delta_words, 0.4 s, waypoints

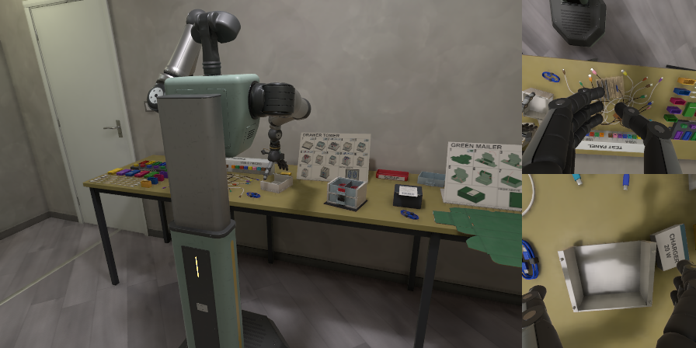R 53 583 1690, -3 100 4, 58 -1 81, 126, tips 0 -96 131, 23 95 133, 0 95 133, -23 95 133. L -356 324 1615, -1 100 1, -93 -1 36, 15, tips 0 17 144, 23 -15 146, 0 -16 146, -23 -15 146. Base. Camera 659, -1 32 95, 100 4 0

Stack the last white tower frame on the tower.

R right 2 down 32 tipaway 0t500500500i500500500m500500500r500500499 L right 0 open 1t500500500i500500500m500500500r500499500 B500500500
